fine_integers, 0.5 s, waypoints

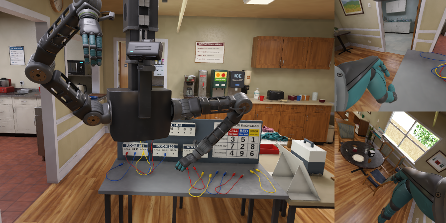R 470 -253 810, 0 0 -100, 100 0 0, 96, tips 15 -12 123, 21 106 124, 4 106 125, -13 107 122. L -68 281 144, -46 -19 -87, -37 93 -1, 15, tips 17 -26 107, 17 -68 108, 6 -43 74, -10 -40 66. Base. Camera 1303 -303 812, -92 33 -19, 33 94 3
47036,-25304,80956,22210,22212,19,9600,1494,-1204,12306,2111,10565,12424,395,10633,12532,-1254,10669,12162,-6753,28051,14435,4903,-25811,1460,1496,1721,-2552,10672,1727,-6766,10783,637,-4328,7418,-1005,-4025,6581,0,0,0

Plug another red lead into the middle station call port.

47023,-25268,80944,22211,22213,14,9600,1492,-1200,12307,2112,10562,12425,393,10631,12533,-1256,10666,12164,-6785,28119,14446,4908,-25814,1454,1525,1726,-2544,10673,1701,-6750,10802,638,-4352,7376,-1003,-4005,6510,-4999,1860,-2445
